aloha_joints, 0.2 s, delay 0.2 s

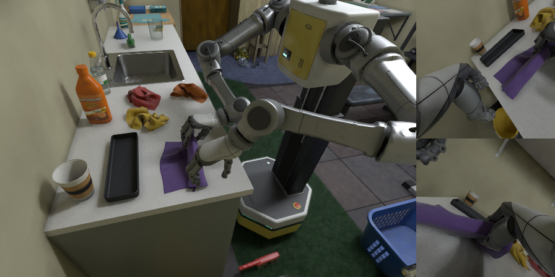R joints 71 6 -99 89 -1 -97 115, 623 170 963, 57 -1 -82, 82 -1 57, 0, tips 17 39 134, 26 56 136, 6 52 135, -11 51 132. L joints 32 81 -40 123 55 -56 45, 598 388 1030, -1 0 -100, -98 19 1, 60, tips 12 -13 134, 25 -89 135, 6 -89 135, -11 -89 132. Torso joints 792. Base. Camera 727 755 1505, -23 -72 -66, -96 28 3
[0.554, 1.415, -0.701, 2.140, 0.962, -0.984, 0.784, 0.58, 0.012, -0.013, 0.134, 0.025, -0.089, 0.135, 0.006, -0.089, 0.135, -0.011, -0.089, 0.132, 1.238, 0.107, -1.729, 1.560, -0.012, -1.685, 2.014, 0.00, 0.017, 0.039, 0.134, 0.026, 0.056, 0.136, 0.006, 0.052, 0.135, -0.011, 0.051, 0.132, 0.792, 0.000, 0.000, 0.000]

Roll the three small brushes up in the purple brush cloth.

[0.553, 1.415, -0.700, 2.140, 0.962, -0.984, 0.784, 0.58, 0.013, -0.013, 0.134, 0.025, -0.090, 0.135, 0.006, -0.089, 0.135, -0.011, -0.089, 0.132, 1.230, 0.133, -1.635, 1.601, 0.108, -1.636, 1.955, 0.00, 0.017, 0.051, 0.131, 0.023, 0.047, 0.133, 0.006, 0.050, 0.134, -0.011, 0.052, 0.132, 0.792, 0.000, 0.000, 0.000]
